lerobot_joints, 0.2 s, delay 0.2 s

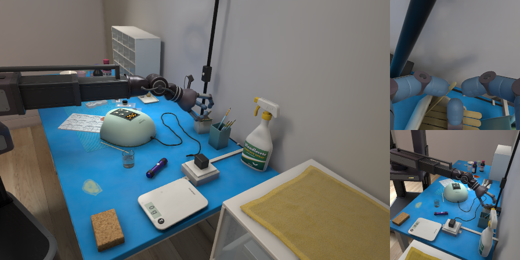R joints -61 125 126 -8 -28 92, 507 786 752, 49 74 -46, 86 -50 11, 16, tips 0 -16 132, 14 8 132, -14 8 132. Torso joints 385. Camera 941 -5 1170, -45 74 -50, 81 57 11
{"j1.pos": -60.8, "j2.pos": 124.7, "j3.pos": 126.1, "j4.pos": -7.9, "j5.pos": -27.6, "j6.pos": 92.0, "grip.pos": 12, "thumb_x.pos": 0.0, "thumb_y.pos": -16.3, "thumb_z.pos": 132.4, "index_x.pos": 13.7, "index_y.pos": 8.5, "index_z.pos": 132.3, "middle_x.pos": -14.0, "middle_y.pos": 8.4, "middle_z.pos": 132.4, "t1.pos": 385.0}

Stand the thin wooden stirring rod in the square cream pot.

{"j1.pos": -60.4, "j2.pos": 112.9, "j3.pos": 114.2, "j4.pos": -7.3, "j5.pos": -27.6, "j6.pos": 91.2, "grip.pos": 12, "thumb_x.pos": 0.0, "thumb_y.pos": -16.5, "thumb_z.pos": 132.5, "index_x.pos": 13.8, "index_y.pos": 8.4, "index_z.pos": 132.3, "middle_x.pos": -14.2, "middle_y.pos": 8.3, "middle_z.pos": 132.3, "t1.pos": 385.0}
